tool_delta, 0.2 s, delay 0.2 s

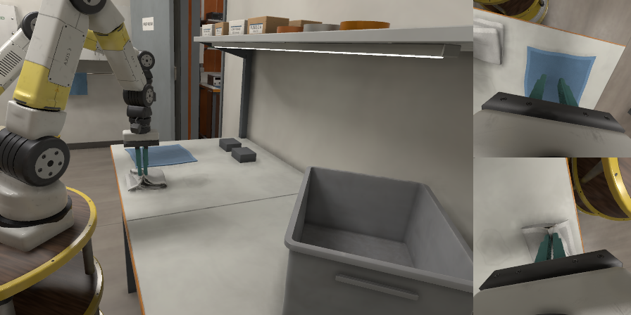R -301 413 988, 0 100 0, -94 0 -34, 7. L -367 319 1271, 0 100 0, -39 0 92, 30. Camera 473, 2 33 94, 100 -6 0

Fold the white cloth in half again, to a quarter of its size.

R496500473484500500499 L500500500
